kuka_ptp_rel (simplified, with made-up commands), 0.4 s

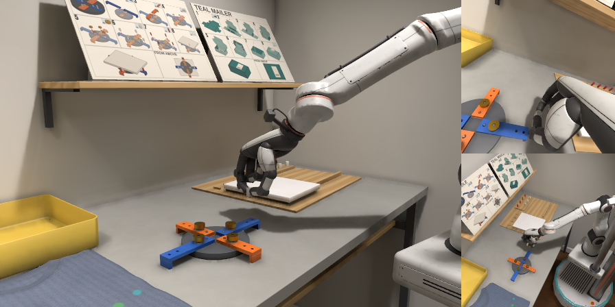R joints -49 1 122 -53 34 79, 468 392 79, 2 25 -97, 100 -2 1, 1, tips 25 50 154, 26 81 156, 9 63 89, -14 61 79, -31 59 72. Torso joints 368. Base. Camera -278 972 358, 81 -56 -18, -57 -82 0

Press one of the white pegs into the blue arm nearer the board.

PTP_REL {A1 -5.33, A2 3.34, A3 1.54, A4 -7.71, A5 -0.85, A6 12.77}
GRIP(0.0)
